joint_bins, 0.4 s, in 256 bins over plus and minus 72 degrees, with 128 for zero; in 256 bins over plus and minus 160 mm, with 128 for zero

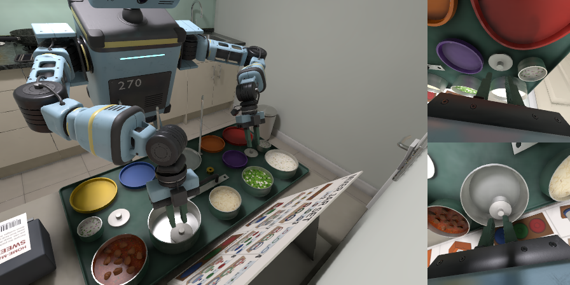R joints 108 19 -90 59 -102 78 -129, 674 -160 92, 23 -3 -97, 15 99 1, 19. L joints 100 63 -93 118 56 -62 54, 521 282 61, 49 -8 -87, 17 99 0, 30. Torso joints 451. Base. Camera 953 -313 572, -60 53 -59, 61 79 9

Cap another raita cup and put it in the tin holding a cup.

127 154 129 165 135 137 137 69 128 128 128 128 128 128 128 69 128 128 128 128
